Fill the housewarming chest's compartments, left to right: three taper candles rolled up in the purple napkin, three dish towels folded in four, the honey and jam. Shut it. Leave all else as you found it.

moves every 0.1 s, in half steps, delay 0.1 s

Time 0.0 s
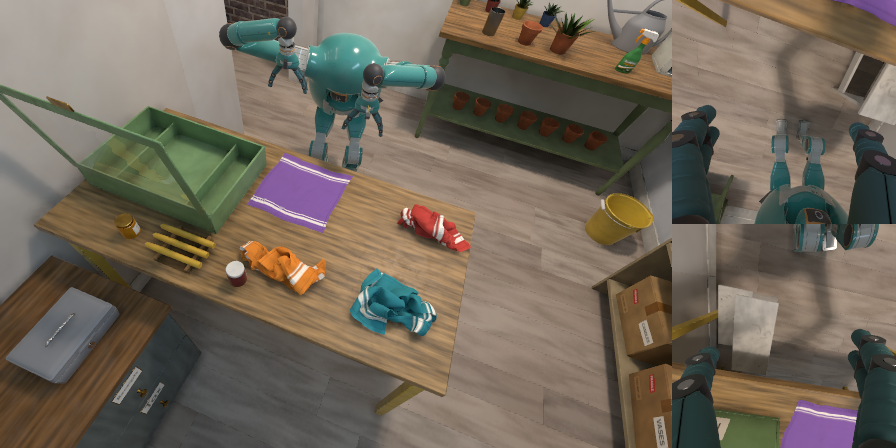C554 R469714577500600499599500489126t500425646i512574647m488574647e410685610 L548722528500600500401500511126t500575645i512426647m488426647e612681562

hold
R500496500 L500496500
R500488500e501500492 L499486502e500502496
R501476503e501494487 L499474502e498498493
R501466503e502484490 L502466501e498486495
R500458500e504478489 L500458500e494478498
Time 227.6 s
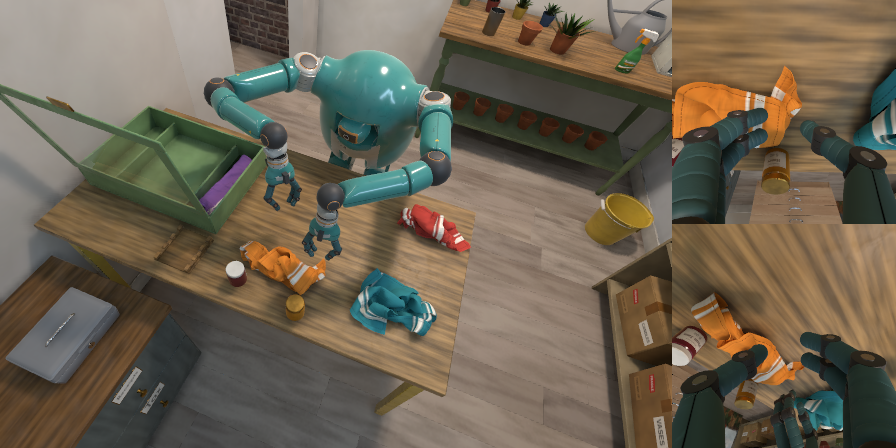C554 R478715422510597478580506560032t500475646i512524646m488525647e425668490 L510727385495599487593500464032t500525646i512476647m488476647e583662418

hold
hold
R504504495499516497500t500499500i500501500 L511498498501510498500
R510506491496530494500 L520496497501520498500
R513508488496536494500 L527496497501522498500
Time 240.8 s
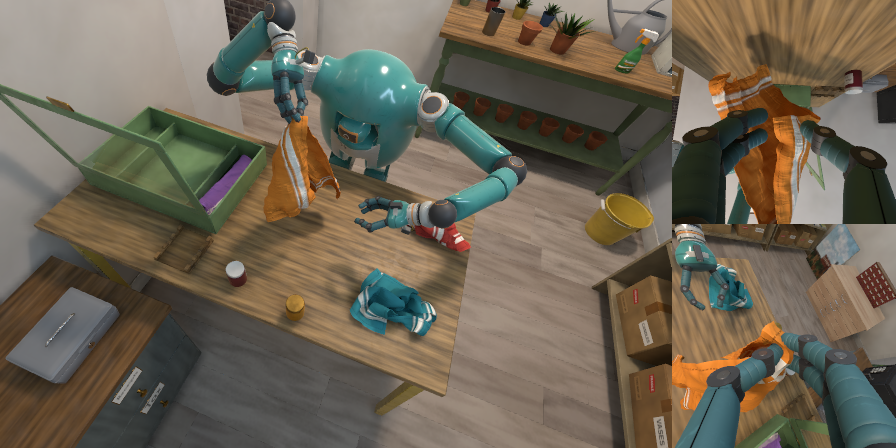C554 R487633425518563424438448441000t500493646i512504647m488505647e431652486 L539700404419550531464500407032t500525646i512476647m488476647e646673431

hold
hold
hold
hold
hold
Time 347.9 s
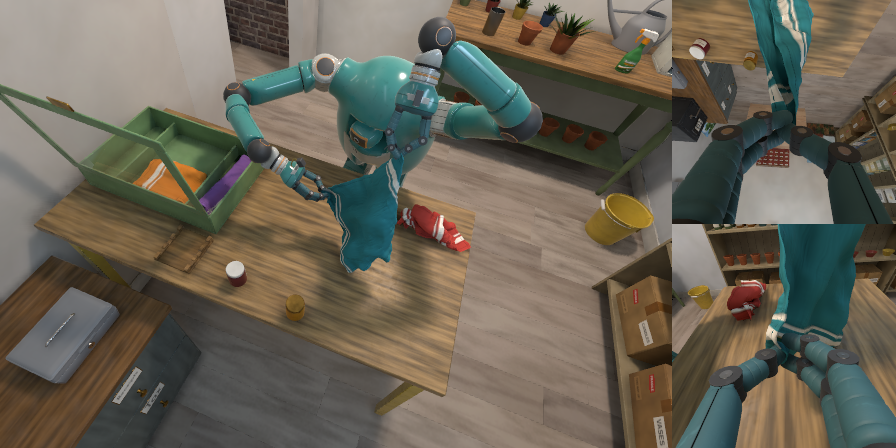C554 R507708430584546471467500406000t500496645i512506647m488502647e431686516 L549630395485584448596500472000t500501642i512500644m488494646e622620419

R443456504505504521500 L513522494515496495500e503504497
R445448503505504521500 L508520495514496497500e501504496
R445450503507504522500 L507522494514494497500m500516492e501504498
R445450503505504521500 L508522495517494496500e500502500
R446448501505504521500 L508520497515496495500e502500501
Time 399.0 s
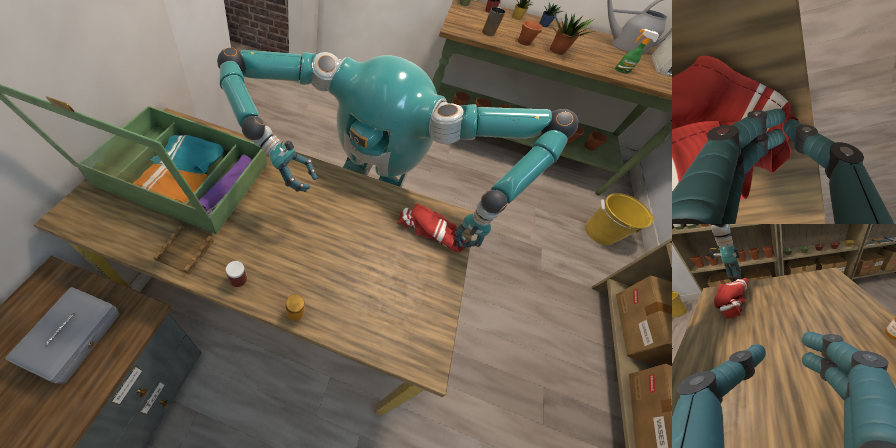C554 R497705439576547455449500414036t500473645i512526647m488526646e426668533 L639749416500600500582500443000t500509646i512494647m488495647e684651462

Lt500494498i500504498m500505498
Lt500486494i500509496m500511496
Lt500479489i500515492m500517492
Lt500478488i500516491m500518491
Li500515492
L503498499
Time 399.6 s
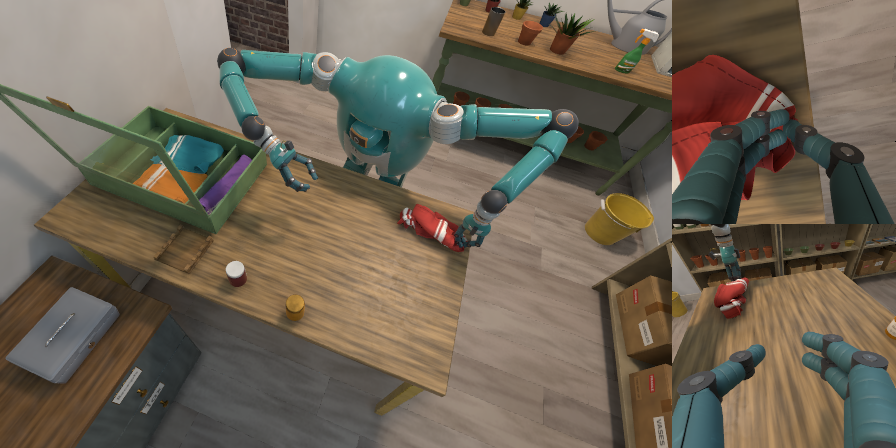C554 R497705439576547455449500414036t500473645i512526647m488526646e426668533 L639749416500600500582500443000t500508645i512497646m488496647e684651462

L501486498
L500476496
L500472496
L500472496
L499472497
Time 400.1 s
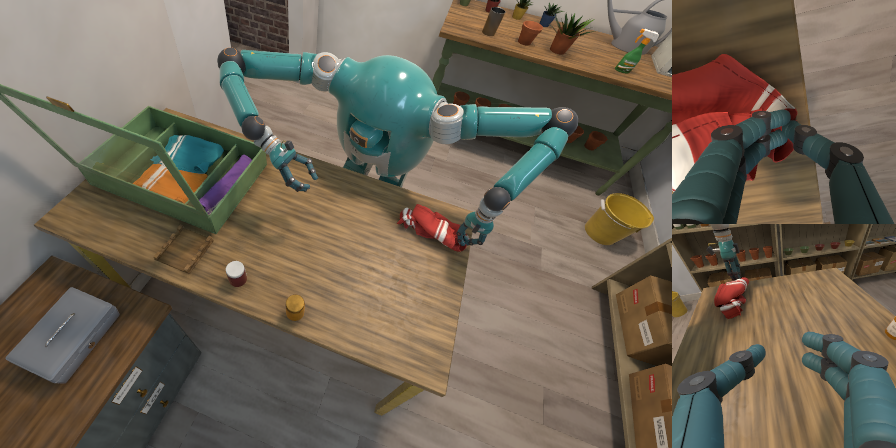C554 R498705439576547455449500414036t500473645i512526647m488526646e426668533 L639744416500600500582500443000t500507645i512498645m488497646e684651464

L499472497
L500472496e504506512
L500472496e504508512
L500474496
L499480497
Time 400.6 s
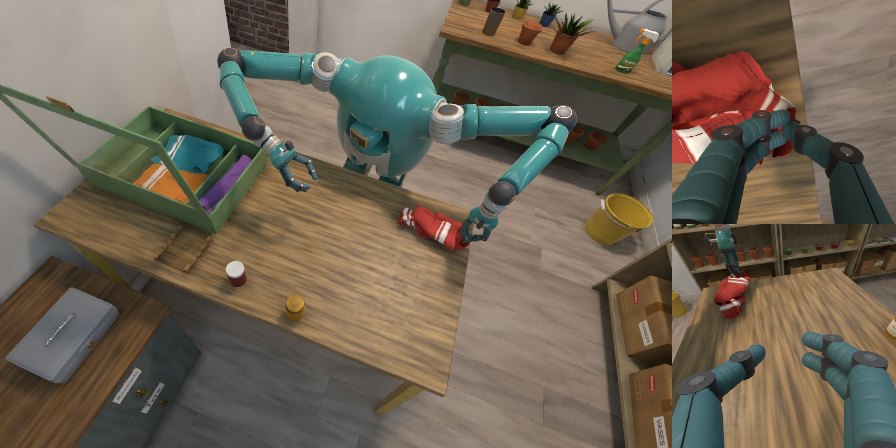C554 R498706439576547455449500414036t500473645i512526647m488526646e426668533 L639737415500600500582500443000t500507645i512498645m488497646e685651467

L500490500
hold
hold
hold
hold
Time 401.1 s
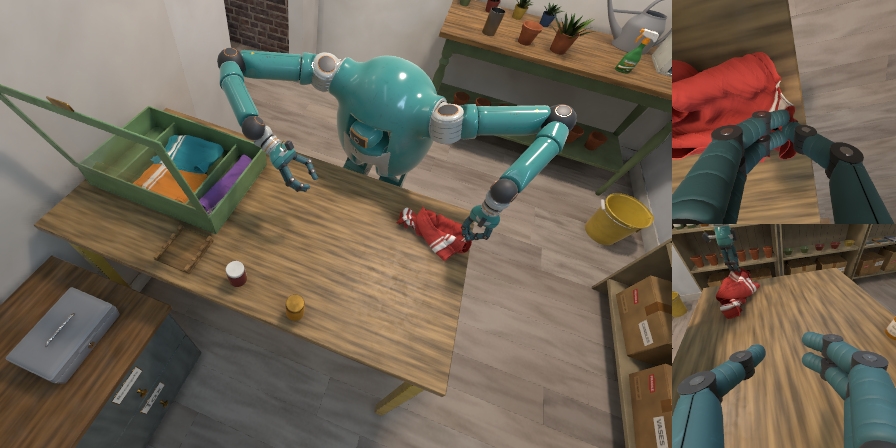C554 R498705439576547455449500414036t500473645i512526647m488526646e426668533 L639735414500600500582500443000t500507645i512498645m488497646e685651468

hold
hold
hold
hold
hold
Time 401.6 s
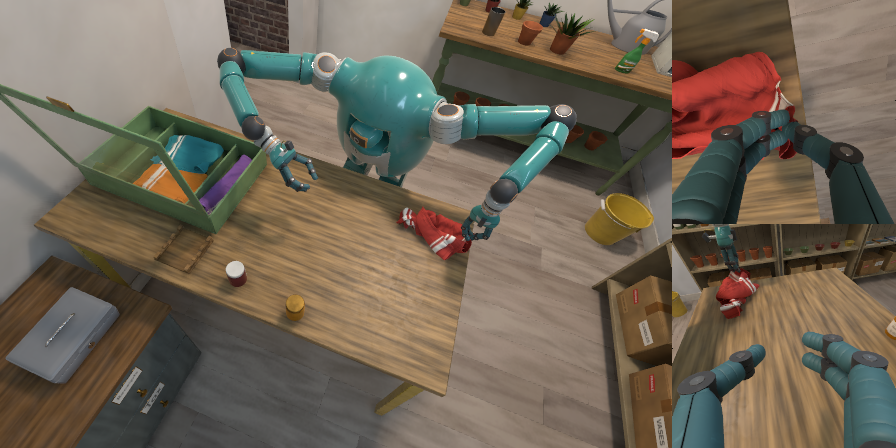C554 R498705439576547455449500414036t500473645i512526647m488526646e426668533 L639735414500600500582500443000t500507645i512498645m488497646e685651468

L480476490497502503500
L462450481491504507500
L453440478488504508500
L454442480488504508500e501510492
L454444480490504509500e501512485
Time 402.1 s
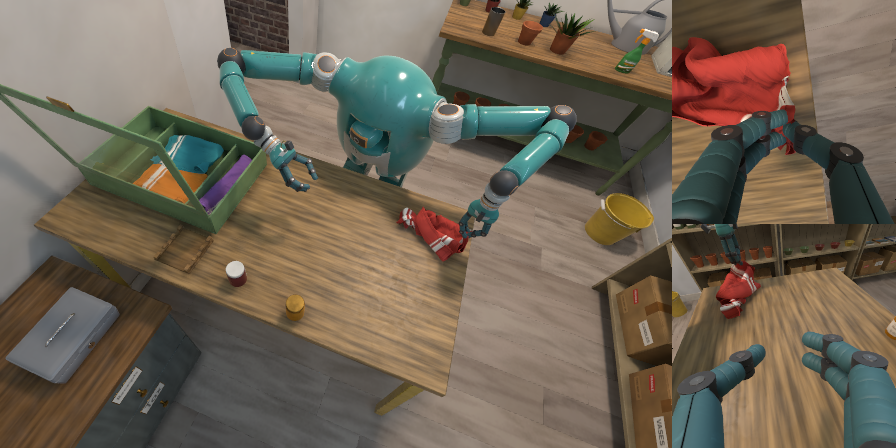C554 R498705439576547455449500414036t500473645i512526647m488526646e426668533 L631725411496600494580499441000t500507645i512498645m488497646e685651468

L455442478490504509500e499508480
L455442478488504508500e495502479
L452444480488504508500e494502476
L453444482490504509500e492502471
L453442482490504509500e492500469
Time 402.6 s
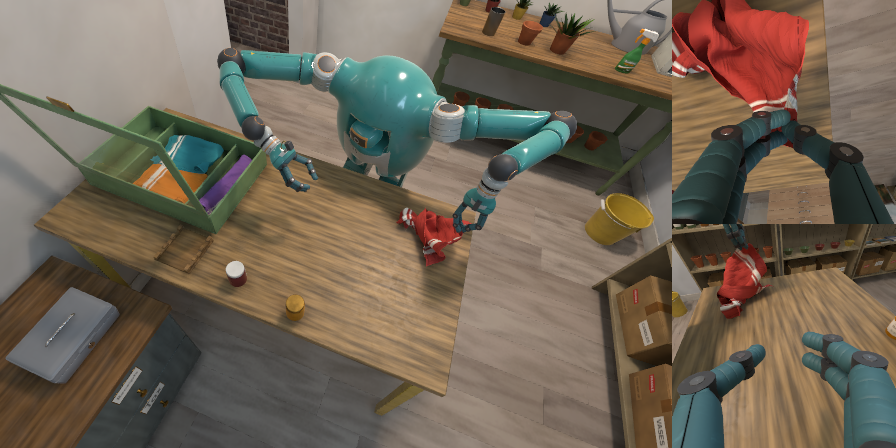C554 R498706439576547455449500414036t500473645i512526647m488526646e426668533 L619709405488598484578499438000t500507645i512498645m488497646e684653462

L452444486491504507500e489496466
L450444490491504507500
L449444493493506508500
L448444495493506508500
L448444497493508508500
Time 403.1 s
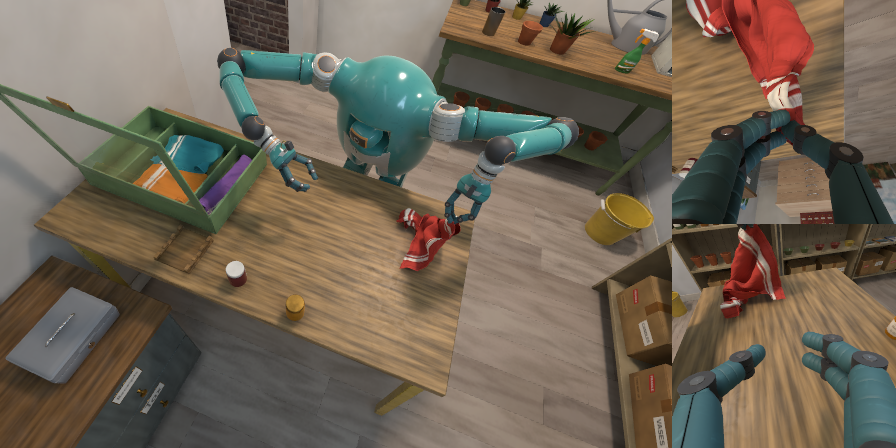C554 R497705439576547455449500414036t500473645i512526647m488526646e426668533 L605694402480595477575500434000t500506645i512498645m488497646e681652453

L447444499493508508500
L448446497493506506500
L448444497493506506500
L448444497493506508500
L448444497493506508500
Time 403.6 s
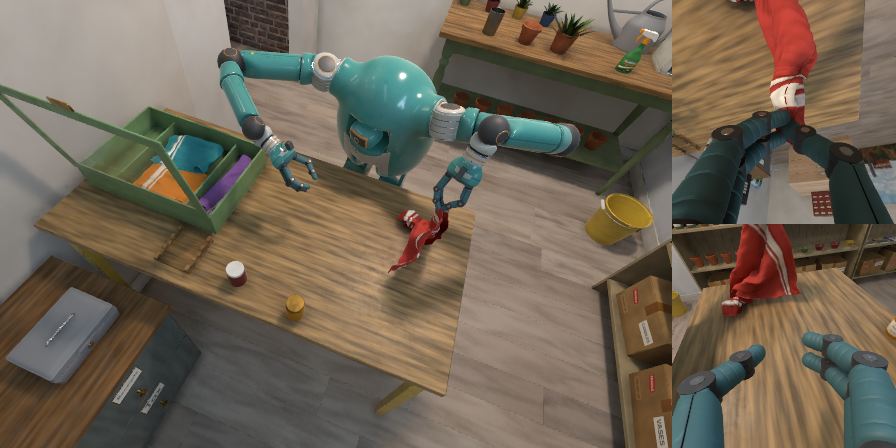C554 R498705439576547455449500414036t500473645i512526647m488526646e426668533 L591679401473592472571500430000t500506645i512498645m488497646e675648442

L447444499493508508500
L447444499495508509500
L448444497493506508500
L448444497493506508500
L449446498493506506500e460476470
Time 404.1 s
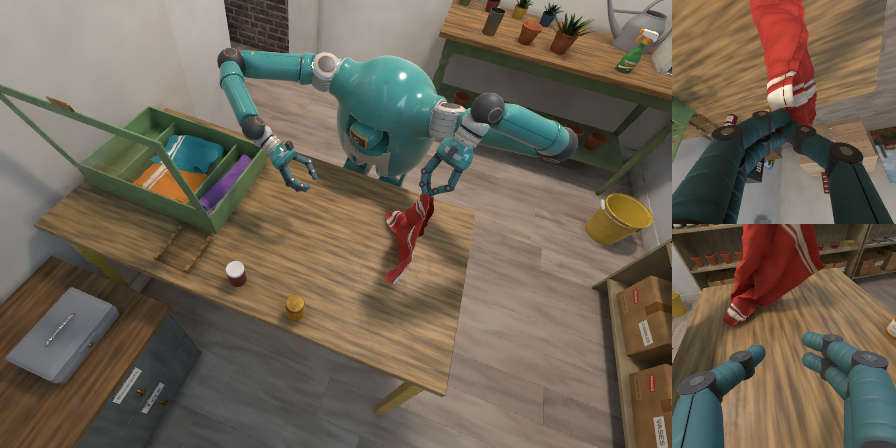C554 R498705439576547455449500414036t500473645i512526647m488526646e426668533 L576663401465588468567500426000t500506645i512498645m488497646e666644431

L449446498493506506500
L451444500493506508500
L454448502493506508500
L463456501495506507500
L471464502496506505500
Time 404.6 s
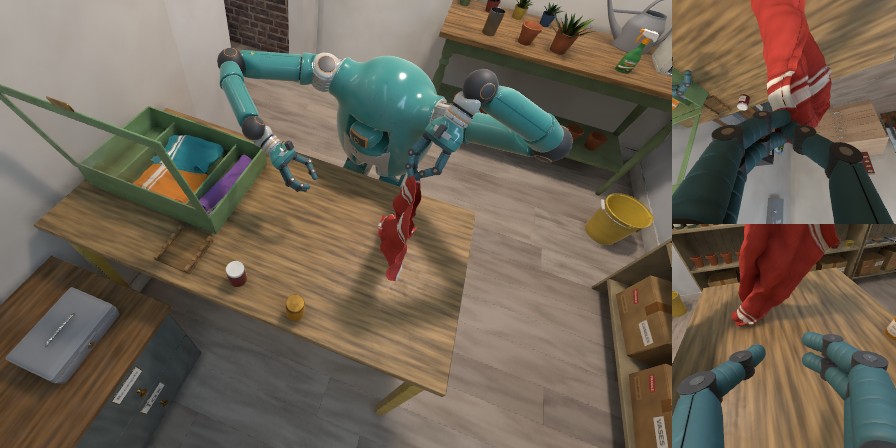C554 R498705439576547455449500414036t500473645i512526647m488526646e426668533 L563649401458584466563500422000t500506645i512498645m488497646e654637424

L475466503497504503500
L474466505497504503500
L472466506496504505500
L474466505496504505500
L474464505497506503500
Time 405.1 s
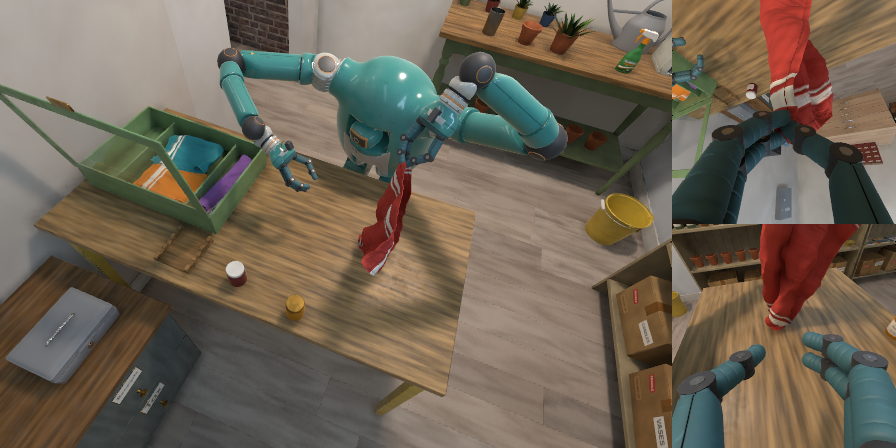C554 R498705439576547455449500414036t500473645i512526647m488526646e426668533 L556640402453581465559500419000t500506645i512499645m488497646e647633421

L474464505497506503500
L474466505499504504500
L476468506499504504500
L483480504
hold
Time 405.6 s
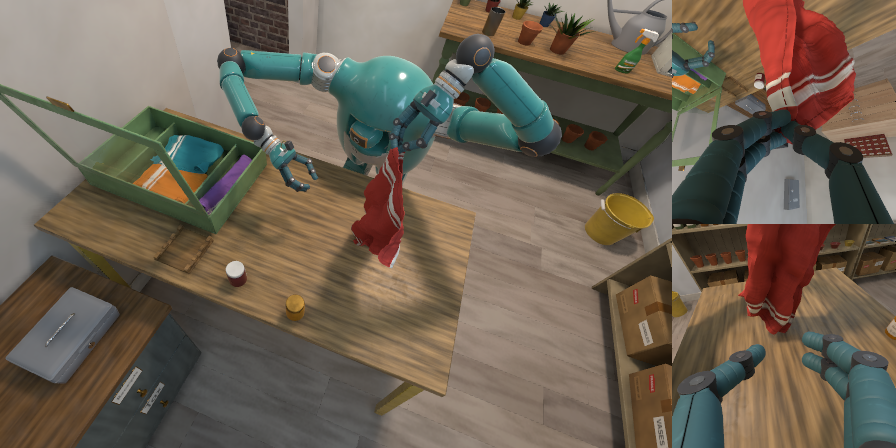C554 R497705439576547455449500414036t500473645i512526647m488526646e426668533 L549631403450579466556500417000t500506645i512499645m488497646e640629419

L501500498499500502500
hold
hold
hold
hold
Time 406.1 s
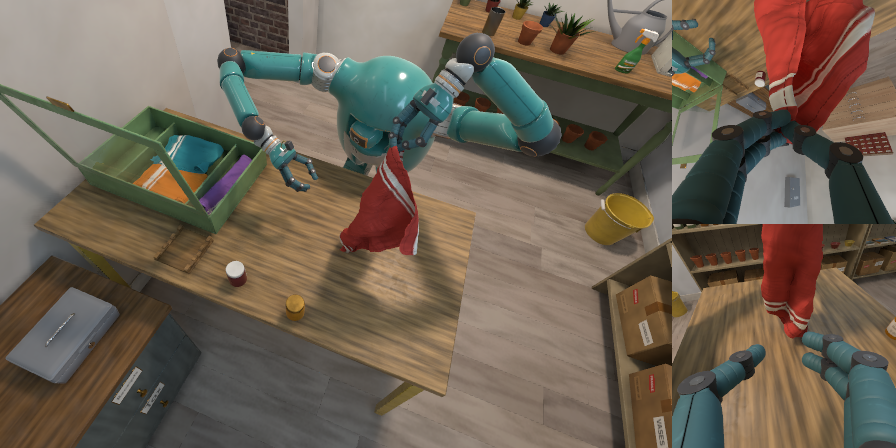C554 R498705439576547455449500414036t500473645i512526647m488526646e426668533 L549630403449579466556500417000t500506645i512499645m488497646e639629419

hold
hold
hold
hold
hold
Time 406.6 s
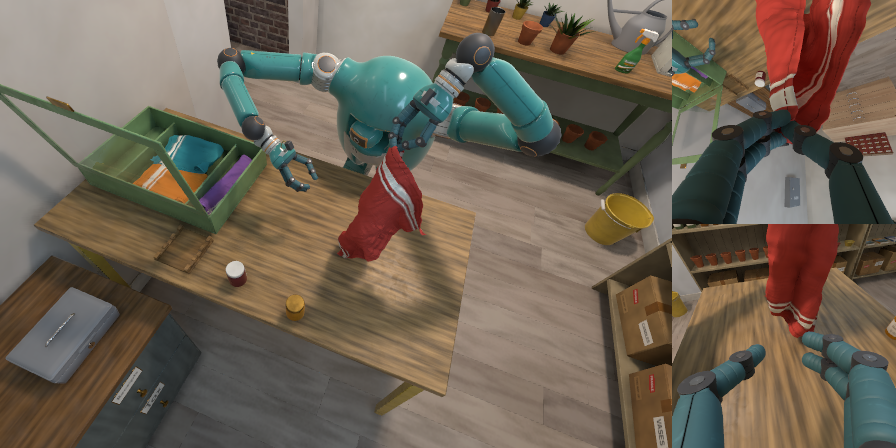C554 R498705439576547455449500414036t500473645i512526647m488526646e426668533 L549631403449579466556500417000t500506645i512499645m488497646e639629419

hold
hold
hold
hold
hold
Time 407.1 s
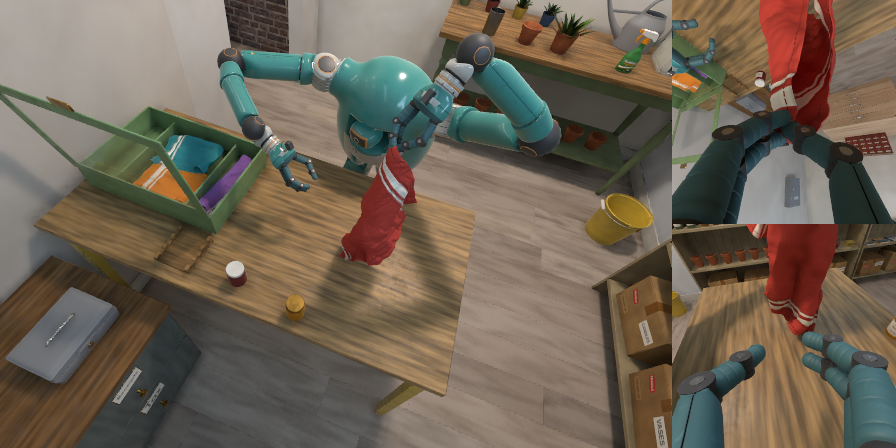C554 R498705439576547455449500414036t500473645i512526647m488526646e426668533 L549631403449579466556500417000t500506645i512499645m488497646e639629419

hold
hold
hold
hold
hold
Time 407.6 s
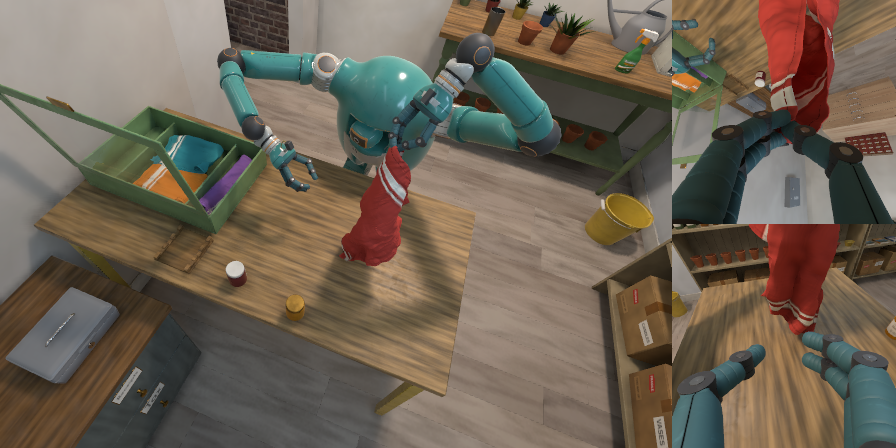C554 R498705439576547455449500414036t500473645i512526647m488526646e426668533 L549631403449579466556500417000t500506645i512499645m488497646e639629419

hold
hold
hold
hold
hold
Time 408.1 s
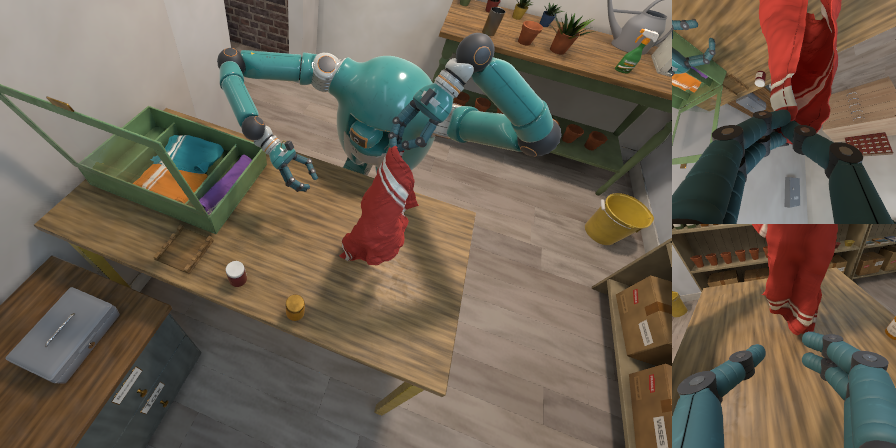C554 R498705439576547455449500414036t500473645i512526647m488526646e426668533 L549631403449579466556500417000t500506645i512499645m488497646e639629419

hold
hold
hold
hold
hold
